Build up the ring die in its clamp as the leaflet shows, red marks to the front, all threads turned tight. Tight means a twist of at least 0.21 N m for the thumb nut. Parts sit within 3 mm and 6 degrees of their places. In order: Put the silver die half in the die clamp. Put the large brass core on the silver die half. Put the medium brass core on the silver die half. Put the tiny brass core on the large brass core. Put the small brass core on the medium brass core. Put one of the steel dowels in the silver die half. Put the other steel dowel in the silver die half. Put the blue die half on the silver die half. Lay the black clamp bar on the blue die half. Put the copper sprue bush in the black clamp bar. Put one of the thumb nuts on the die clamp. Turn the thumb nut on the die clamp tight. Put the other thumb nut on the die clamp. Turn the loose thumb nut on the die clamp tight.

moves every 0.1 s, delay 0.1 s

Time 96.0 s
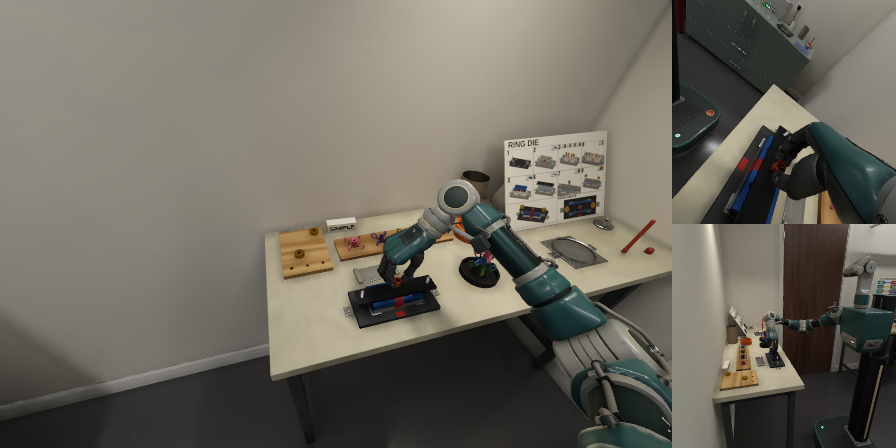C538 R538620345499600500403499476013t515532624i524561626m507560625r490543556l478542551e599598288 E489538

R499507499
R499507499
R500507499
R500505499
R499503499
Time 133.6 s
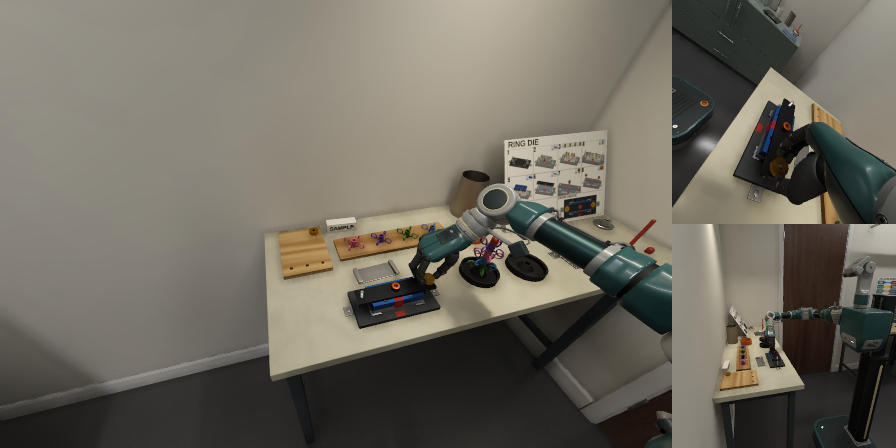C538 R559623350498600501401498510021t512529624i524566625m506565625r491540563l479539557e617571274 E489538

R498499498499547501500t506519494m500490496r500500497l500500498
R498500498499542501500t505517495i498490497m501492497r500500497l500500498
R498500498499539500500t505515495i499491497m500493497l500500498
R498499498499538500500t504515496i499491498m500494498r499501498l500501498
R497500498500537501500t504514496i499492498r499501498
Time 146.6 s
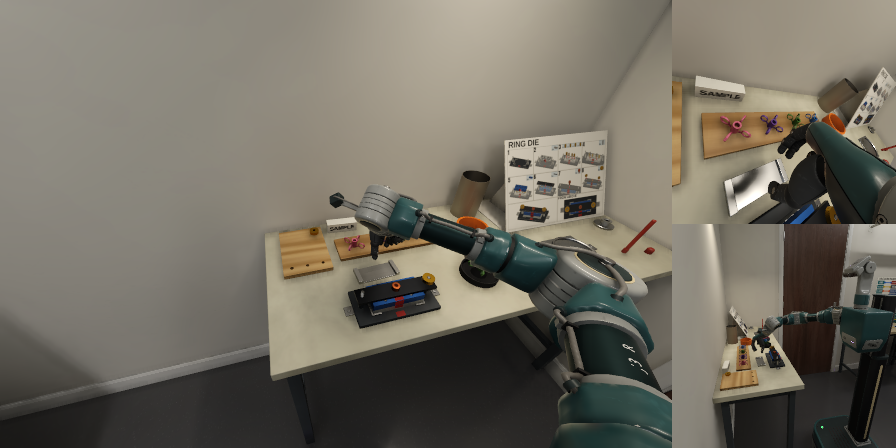C538 R526620376499600500544500590041t515519625i524575625m506575625r490540565l479539559e586578308 E489538

R446505539501474500500
R446506540501474500500
R446506540501474500500
R448509538501475500500
R451512536501476500500e448499512
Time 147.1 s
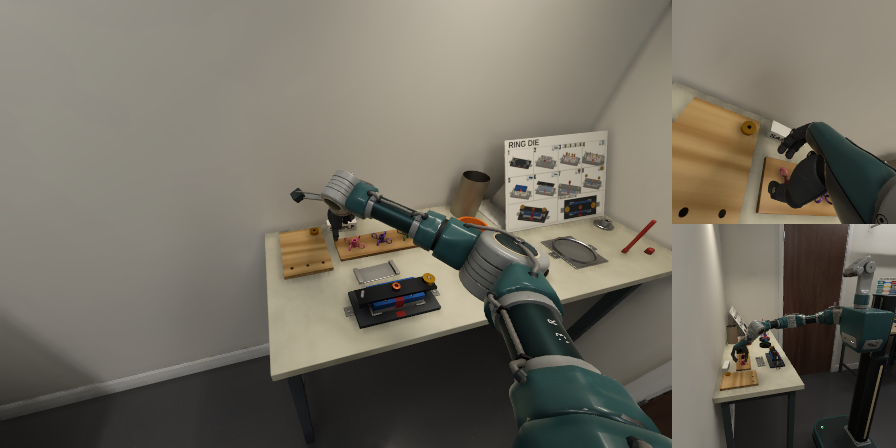C538 R498624398500600499497501600041t515519625i524575625m506575625r490540566l479539559e562579318 E489538

R461512529501481500500
R473510519502487501500
R486507510501493501500
R496503503
hold
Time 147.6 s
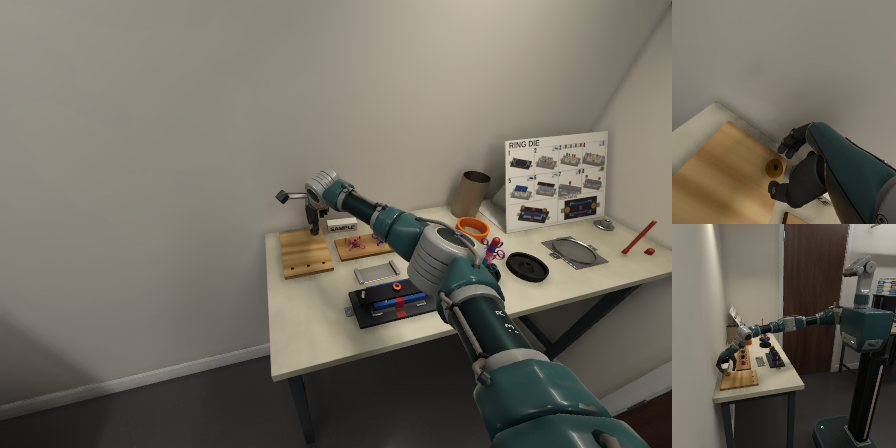C538 R486628407500600499476501597041t515519625i524575625m506575625r490540566l479539559e546579320 E489538

hold
R499501499501500500500t500501500
R499503499i500499500m500499501
R499506499
R500509500m500499500
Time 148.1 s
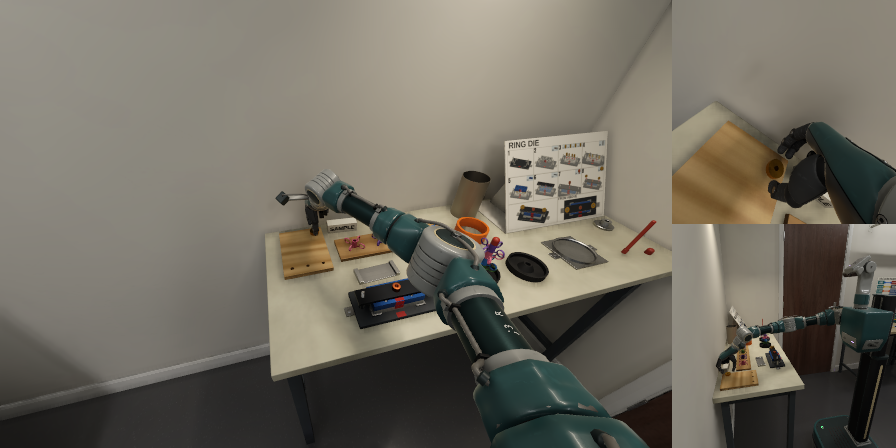C538 R486630408500600500476500597040t515520625i524574625m506575626r490540566l479539559e546580320 E489538

R500510500t500504500i500497500m500497500
R499508499t500506500i500492500m500492500
R499505498i500490500m500490500
R499502498t500505500i500495500m500494500
Rt500505500i500496500m500496500
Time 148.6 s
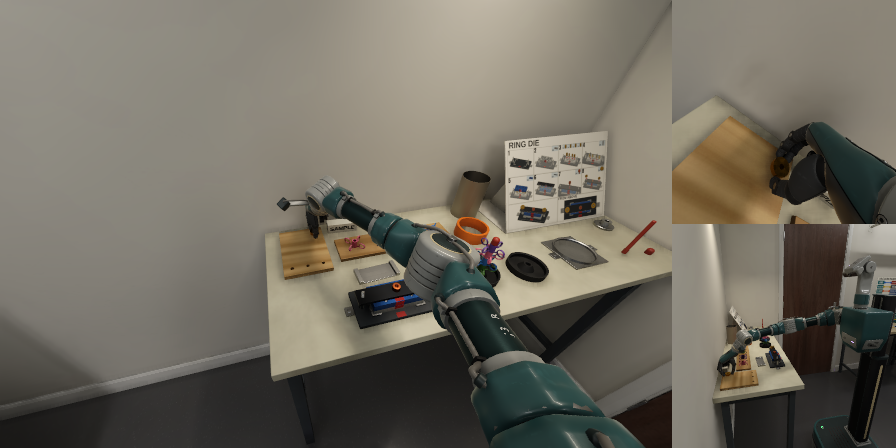C538 R486634408500600500476500597025t515525625i524565626m506566626r490540566l479539559e545582320 E489538

Rt500505499m500498499
Rt501512496i499494498m500494497r500500498l500501498
Rt501519494i499491497m500491496r500500497l501500497
Rt501516495i499492497m500492497l501501497
R500496499t501518495i499491497m500491497r500500497l501501498
R500493498500499500500r500500497l500500498
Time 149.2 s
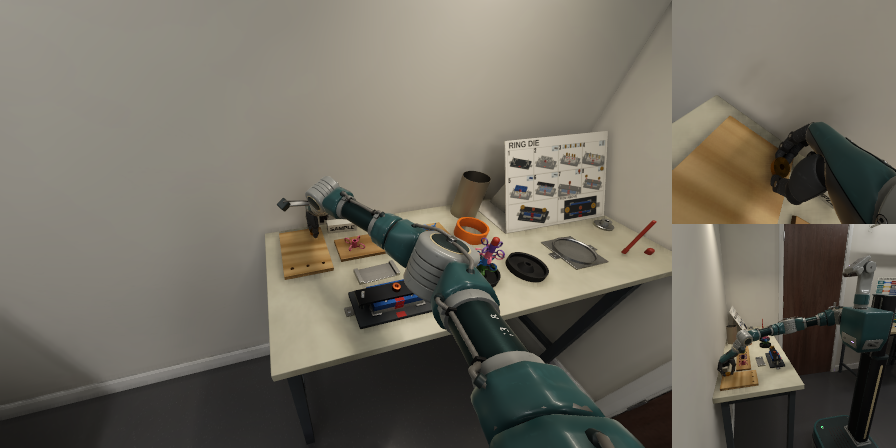C538 R486634408500600500476500597022t515528624i524564625m506565625r490540563l479540556e545582320 E489538

R502491493500494500500t502519495l500500498
R505491487500486500500r500500497l500500498
R511490477500475500500t502518495l500501498
R515487469500466500500t502516495i498492498r500501497l500501498e542501493
R517486464500460500500t502515496m500492497l500501498e539501492
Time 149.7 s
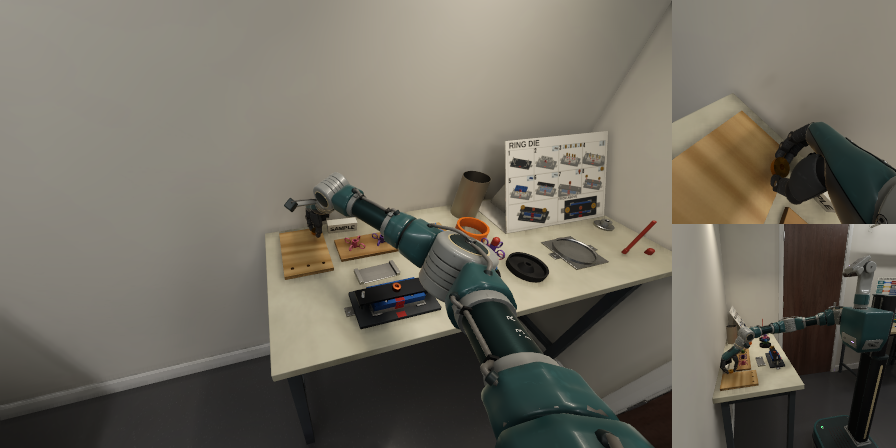C538 R489629401500600500450500587022t515528624i524564625m506565625r491540559l479540553e559582318 E489538

R517487462500457501500i498493498e532503491
R516489462500456501500t501514496m499493497r499501499l500501499e524503492
R517489462500456501500
R517490462499456500500r499501499
R517490462499456500500r500501499
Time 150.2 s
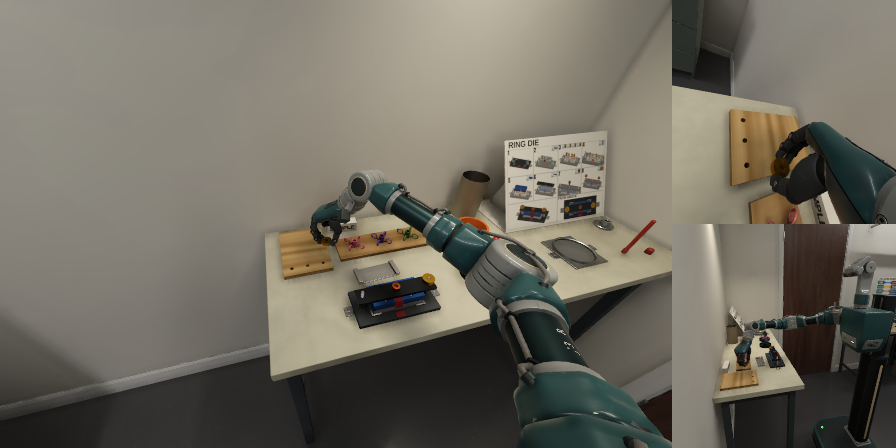C538 R498624381500600501403500526022t516527624i523564625m505564625r490542557l478542551e573583313 E489538

R517491462499456500500t500515496i499492498
R517491462499456500500r500501499
R517491461499456500500t500516496e499495502
R517491461499456500500e498494503
R517492462499456499500t501515496e498495502
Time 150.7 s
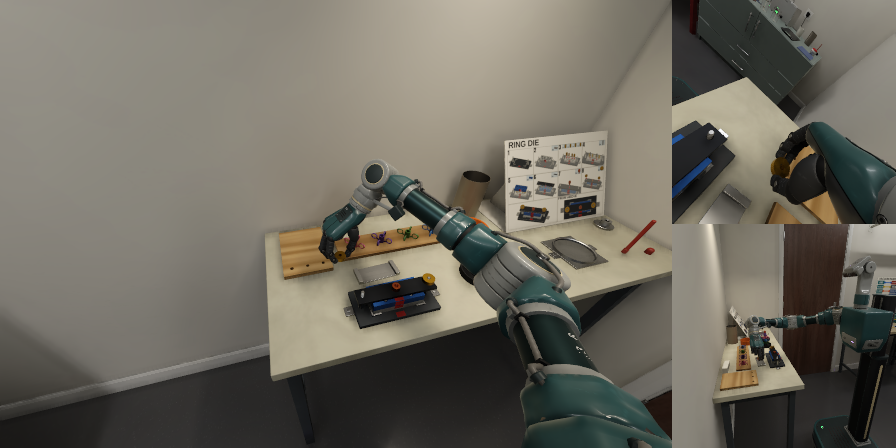C538 R508619361500600501415500448022t515527624i523564625m505564625r490543556l478542551e574582313 E489538

R517493462499456499500e500491502
R516495463499457499500e504482502
R515497465499460499500e507473502
R512501473499469499500t501514496i499493498m501494498e506477501
R509503481499479500500e503485501
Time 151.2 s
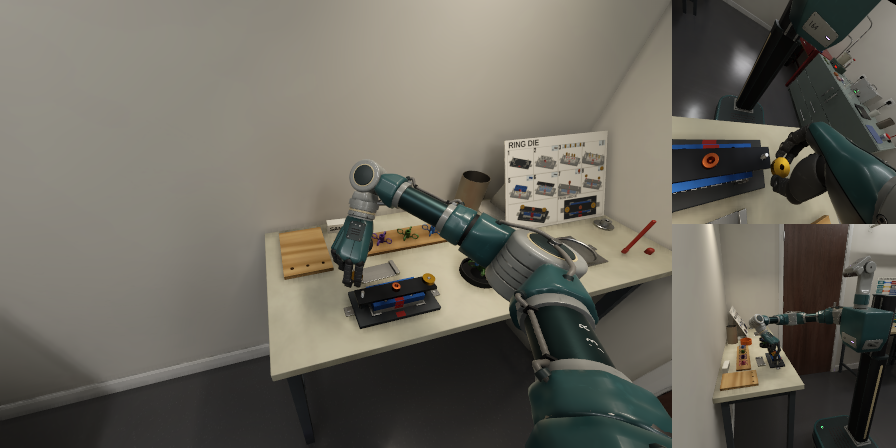C538 R516617343500600501475501403022t515527624i523564625m505564625r490543556l478542551e578572314 E489538

R504504490499489500500t501513496e500492501
R500503496e499495501
R499502499e499496501
Rt501515497i499492498m499493498
Rt501516496m499492498
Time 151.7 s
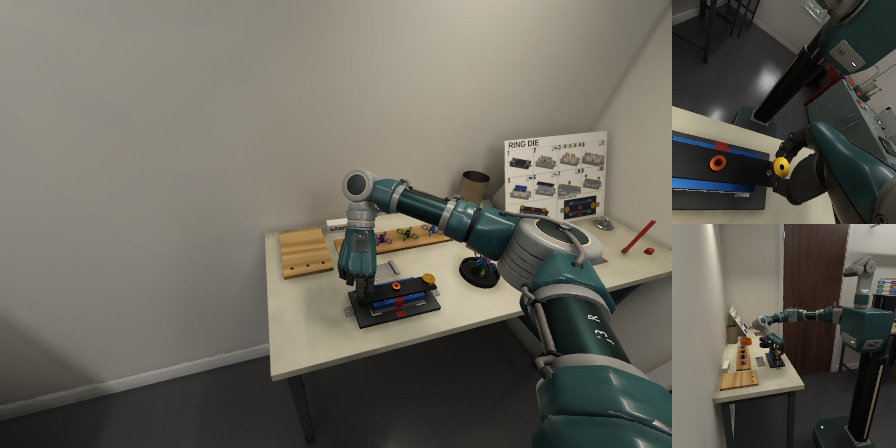C538 R518619339500600500489500401022t515527624i523564625m507565625r490543556l478542551e578569314 E489538

Rt501517495i499491497m500492497
Rt501515496i499492498
Rt501513496i499493498m500493497
R500500500500500499500t501513497m500494498
R500502500t501512497i499494498
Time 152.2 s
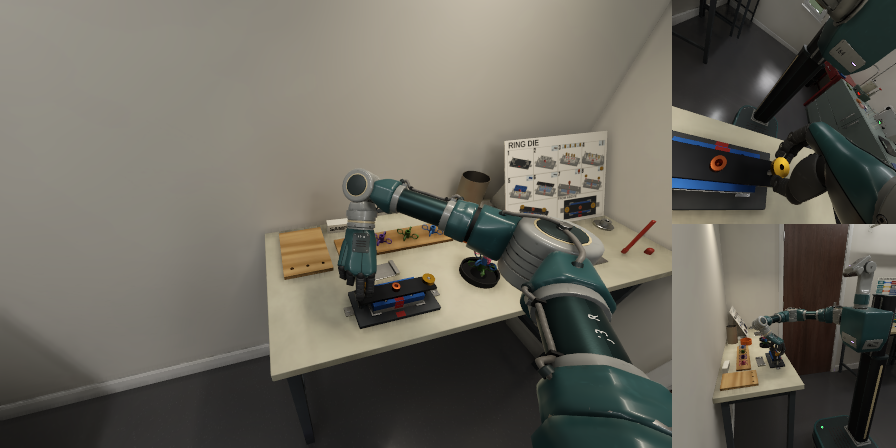C538 R518619339500600500489500401022t515527624i524564625m506564625r490543556l478542551e578569314 E489538

R500503500500500499500e497498502
R499504500e496494503
R499504500e499494501
R499505499500500500500
R500505499
